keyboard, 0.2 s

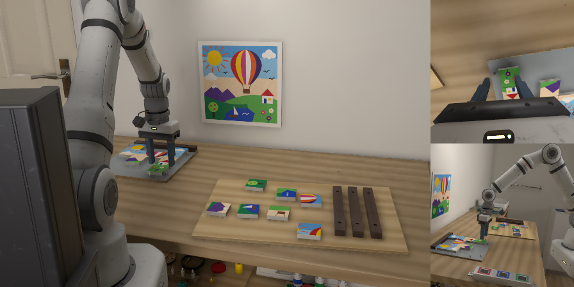R -177 511 1272, 0 100 0, -92 0 40, 55. Base. Camera 561, -1 34 94, 100 4 0

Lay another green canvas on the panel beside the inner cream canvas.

> d28 r7 s30 e8
